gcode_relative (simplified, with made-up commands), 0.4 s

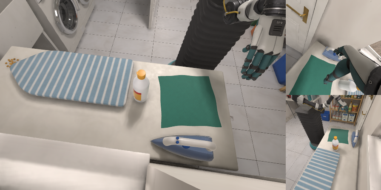R 601 -108 358, 0 0 -100, 100 0 0, 96, tips 15 -12 123, 21 106 124, 4 106 125, -13 107 122, -28 104 102. Camera 943 -436 709, -44 -3 -90, -13 99 3

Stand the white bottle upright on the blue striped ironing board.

G91 G1 X1.1 Y-14.6 Z-0.7 A1.0 B-1.5 C-4.5 S96.0
